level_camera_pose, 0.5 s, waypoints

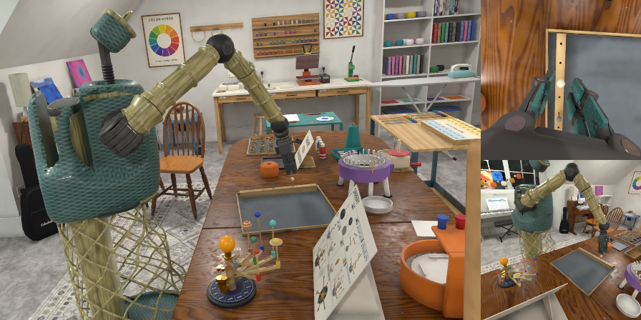R 199 670 1796, 20 98 -3, -18 0 -98, 34. Base. Camera 1560, -2 32 95, 100 8 0
R550667699520598497482500402034 B500500500

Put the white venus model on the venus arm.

R550678698521598496482500402034
